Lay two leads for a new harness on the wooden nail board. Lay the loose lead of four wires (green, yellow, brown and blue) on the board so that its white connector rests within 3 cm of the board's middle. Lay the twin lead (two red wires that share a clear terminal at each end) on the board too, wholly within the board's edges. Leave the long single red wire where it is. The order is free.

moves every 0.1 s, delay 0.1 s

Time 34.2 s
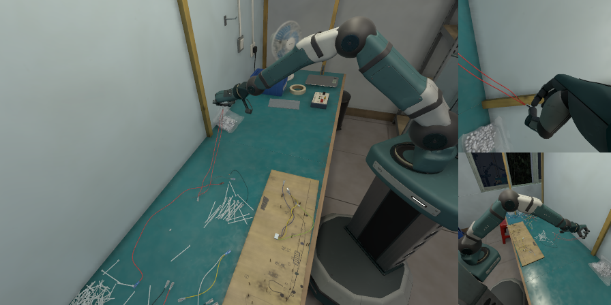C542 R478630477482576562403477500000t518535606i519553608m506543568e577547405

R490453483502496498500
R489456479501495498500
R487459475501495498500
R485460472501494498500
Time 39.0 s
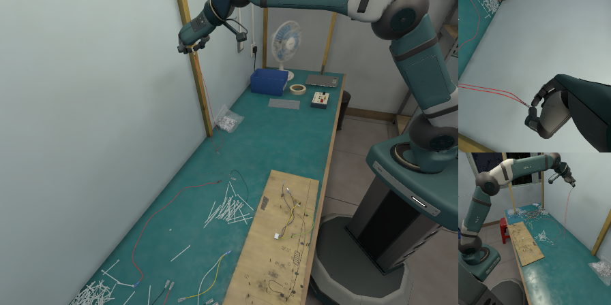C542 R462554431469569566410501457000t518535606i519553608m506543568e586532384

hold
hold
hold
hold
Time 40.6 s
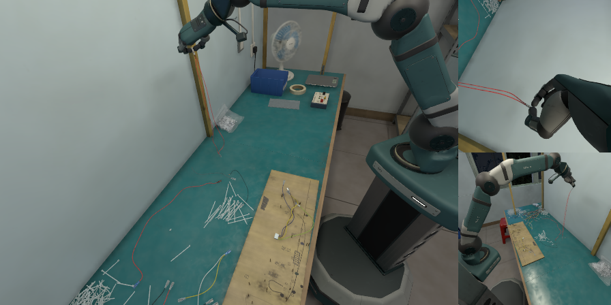C542 R462554431469569566410501457000t518535606i519553608m506543568e586532384

hold
hold
hold
hold
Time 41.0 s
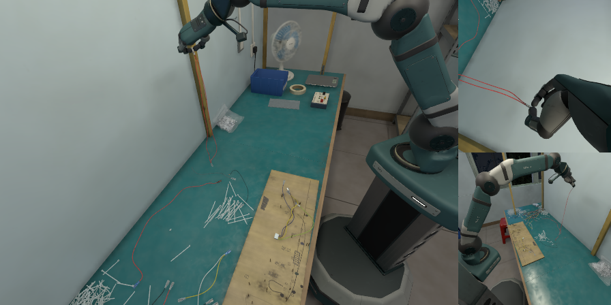C542 R462554431469569566410501457000t518535606i519553608m506543568e586532384

hold
hold
hold
hold
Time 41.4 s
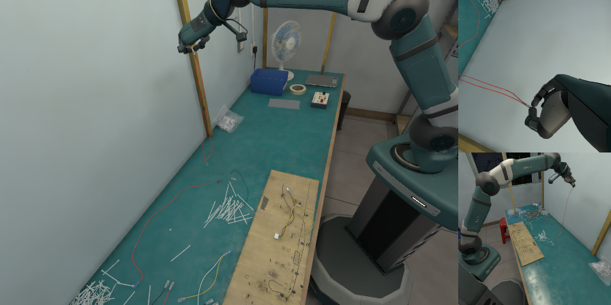C542 R462554431469569566410501457000t518535606i519553608m506543568e586532384

hold
hold
hold
hold
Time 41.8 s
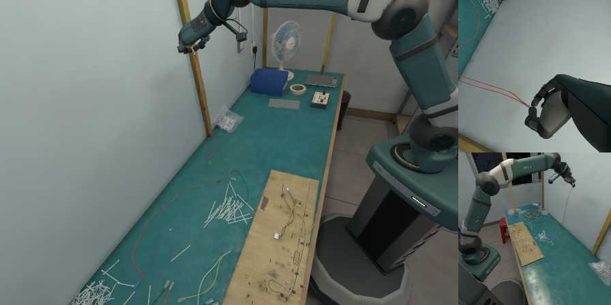C542 R462554431469569566410501457000t518535606i519553608m506543568e586532384

hold
hold
hold
hold
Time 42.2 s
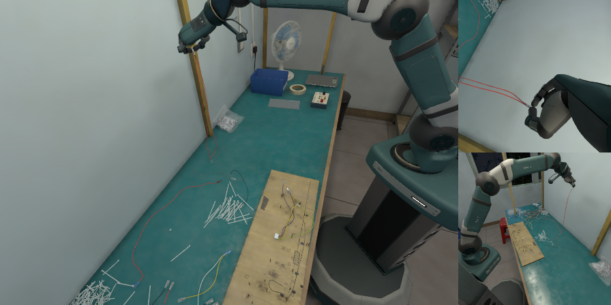C542 R462554431469569566410501457000t518535606i519553608m506543568e586532384

hold
hold
hold
hold
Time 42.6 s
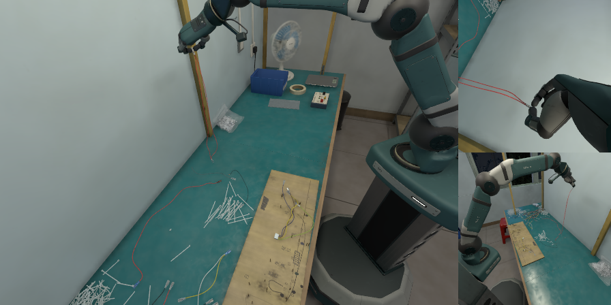C542 R462554431469569566410501457000t518535606i519553608m506543568e586532384

hold
hold
hold
hold
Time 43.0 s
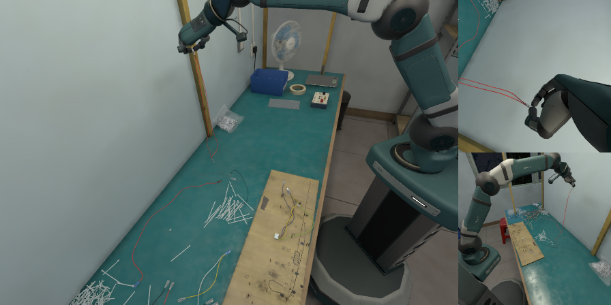C542 R462554431469569566410501457000t518535606i519553608m506543568e586532384

hold
R501500496500499500500
R501500492
R502500487500498501500
R502500483500497501500
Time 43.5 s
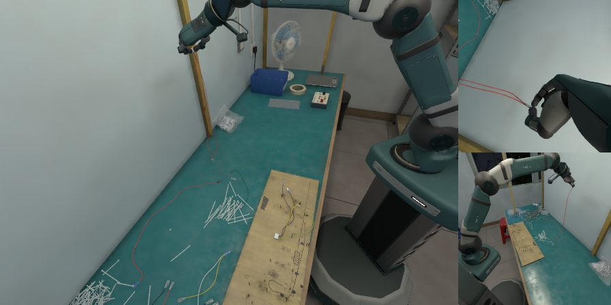C542 R462554430469569566410501456000t518535606i519553608m506543568e586531383

R503500478500497500500
R504501474500496500500
R504500469500495500500
R504500465500495500500
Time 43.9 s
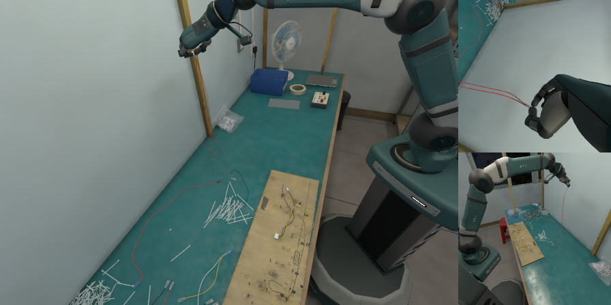C542 R464555421465568564412500452000t518535606i519553608m506543568e591528380

R505501460500494500500
R505501456500493500500
R506501451499492499500
R507501448499492499500
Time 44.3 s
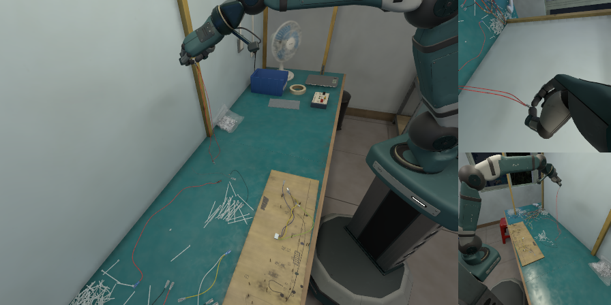C542 R466555405459568561417500445000t518535606i519553608m506543568e597524375

R507501446499491500500
R507501445500491500500
R507501444500490500500
R507501444499490500500
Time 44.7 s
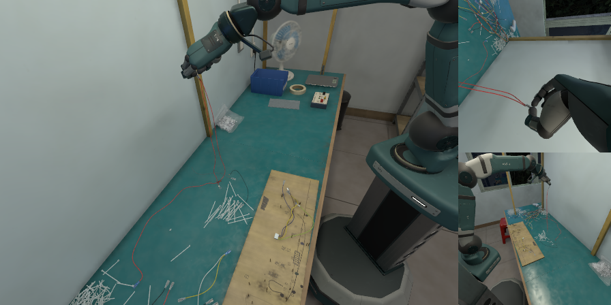C542 R470556381451568555425500433000t518535606i519553608m506543568e605521369

R507501444499490500500
R507502445499490499500
R507502445500490500500
R508502445500490500500
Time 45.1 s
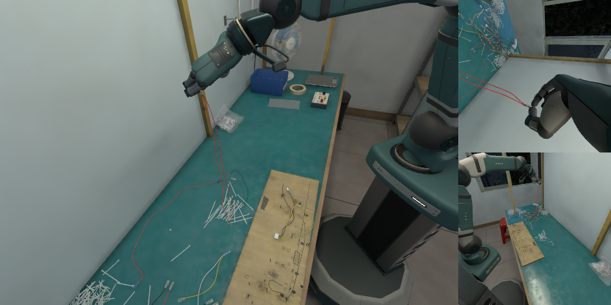C542 R474556362445568548434500425000t518535606i519553608m506543568e607520367

R508502444499490500500
R508501444499490500500
R508501445500490500500
R508501445500490500500
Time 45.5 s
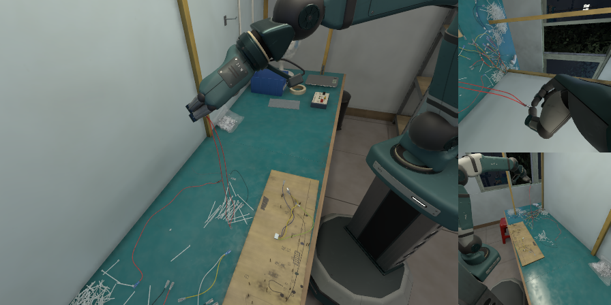C542 R477557339439568540445500416000t518535606i519553608m506543568e609520363

R508502445500490500500
R508502445500490500500
R508502448499491500500
R508502452499492500500
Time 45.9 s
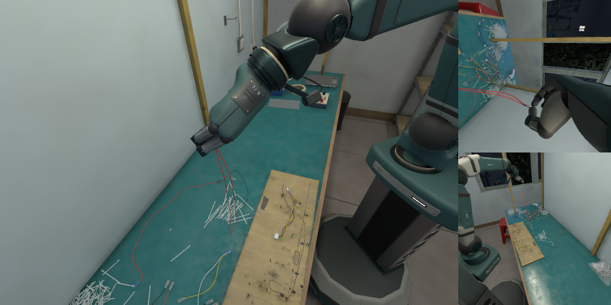C542 R481557317434568531458500409000t518535606i519553608m506543568e608520360

R507501457500493500500
R506503461500493500500
R506510467500494500500
R506518472499495500500
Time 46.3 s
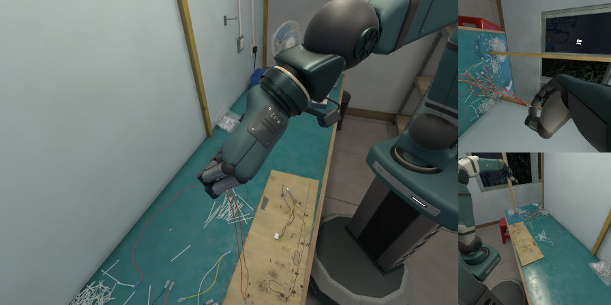C542 R485558299431568523468500405000t518535606i519553608m506543568e606522355

R506528480
R506535487498499500500
R508537497495502501500
R510536506492504501500
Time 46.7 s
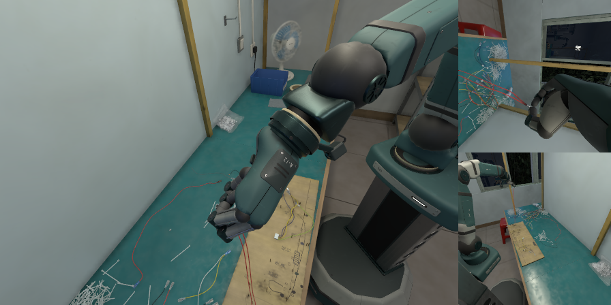C542 R487569291430569519472499404000t518535606i519553608m506543568e605522353

R513534517489507502500
R513533525487509502500
R514532531488510501500
R515533534490510500500
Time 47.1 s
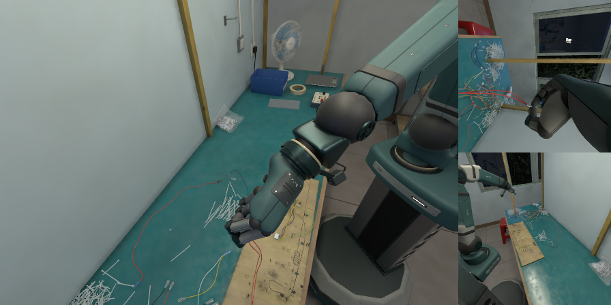C542 R492584296430570516464484408000t518535606i519553608m506543568e609520356

R516533538494509498500
R516534540498508497500
R516534542501507496500
R517534542503506495500
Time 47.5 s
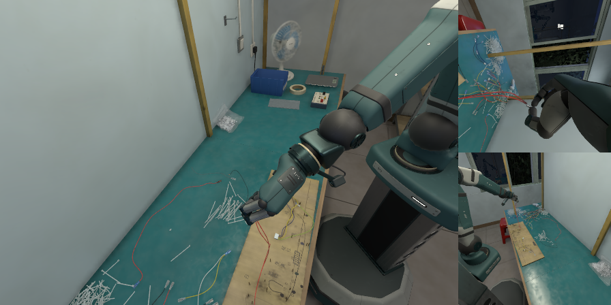C542 R498598312434573517452476416000t518535606i519553608m506543568e613519360

R517533543503507495500
R517534544503507494500
R517534545503508494500
R517534544503508494500
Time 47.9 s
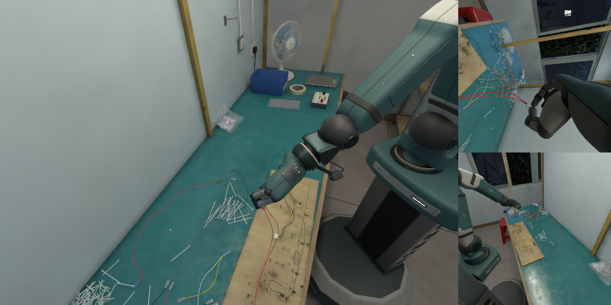C542 R505612329441576526443482420000t518535606i519553608m506543568e614519363

R517534544502508494500
R517534544502509494500
R517534544501509494500
R516533544501510493500
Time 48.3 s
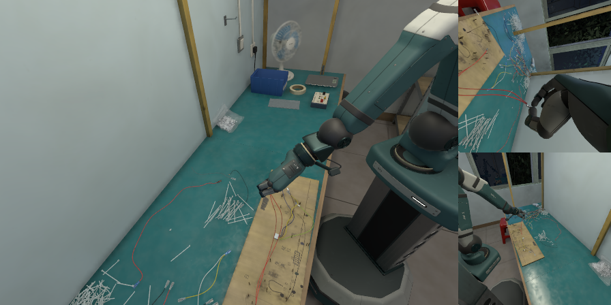C542 R512626347451580535433490427000t518535606i519553608m506543568e612519364

R516534543499512492500
R514533541496514492500
R513531536494515493500
R511528532493515494500
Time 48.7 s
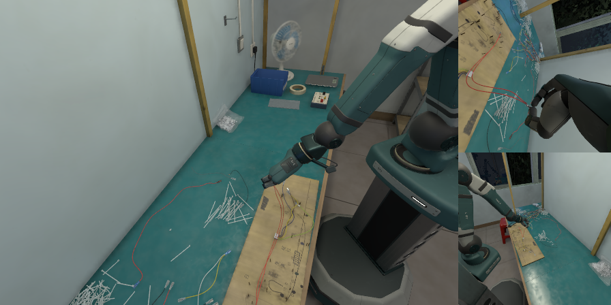C542 R519643366468586540419497441000t518535606i519553608m506543568e602522368

R510525528492516494500
R508524525491516495500
R508522523491516496500
R508522521491516497500
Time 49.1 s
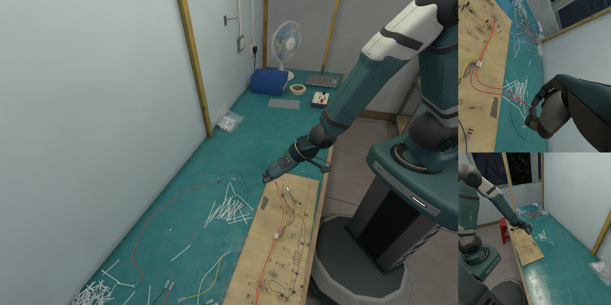C542 R522652376482592536409498459000t518535606i519553608m506543568e596524370

R507521520491516498500
R507521519491516499500
R507521518491516500500
R507521518491516500500
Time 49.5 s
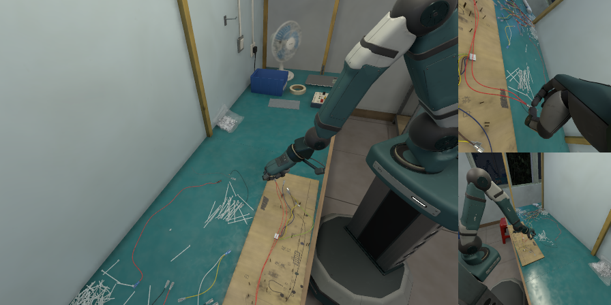C542 R525661384493596526402498481000t518535606i519553608m506543568e589528375

R507521518492516500500
R508521518492516501500
R508521518492516502500
R508521518492516502500
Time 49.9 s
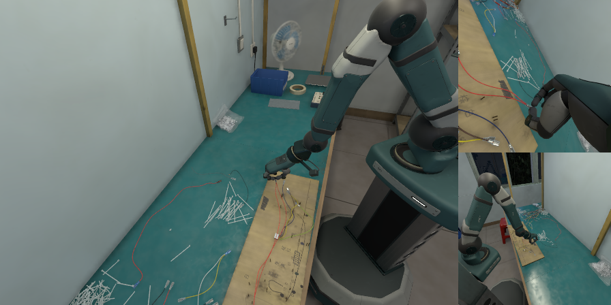C542 R528671390498599514400497505000t518535606i519553608m506543568e581534380

R508522519492516502500
R508524519492516503500
R507526516493514502500
R506526513495510500500
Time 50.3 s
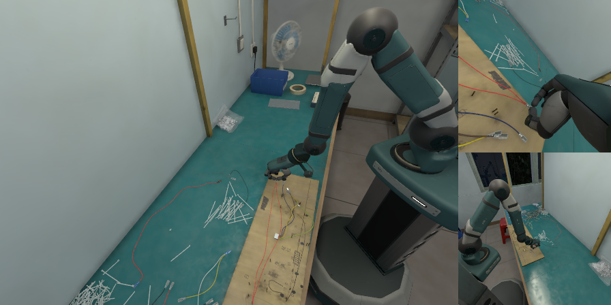C542 R531680397497600503404496528000t518535606i519553608m506543568e574541387

R504523509497506498500
R503518506498503497500
R501510503
hold
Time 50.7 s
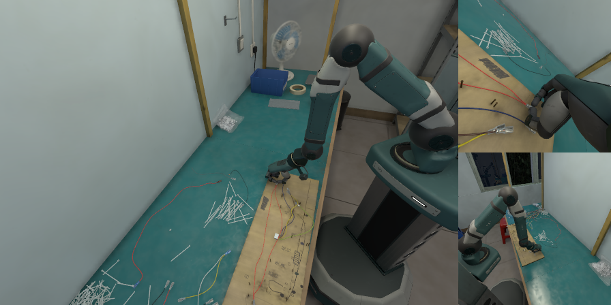C542 R533690401499600497408500539000t518535606i519553608m506543568e569549392

hold
hold
hold
hold
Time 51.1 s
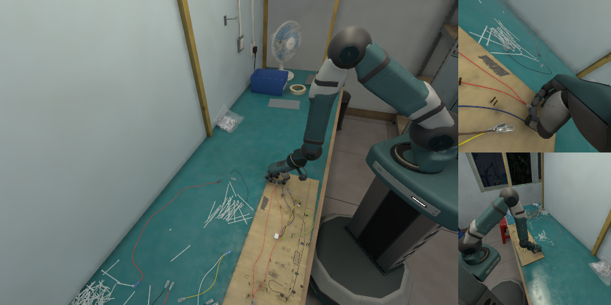C542 R533690401500600497408501539000t518535606i519553608m506543568e568550392

hold
hold
hold
hold
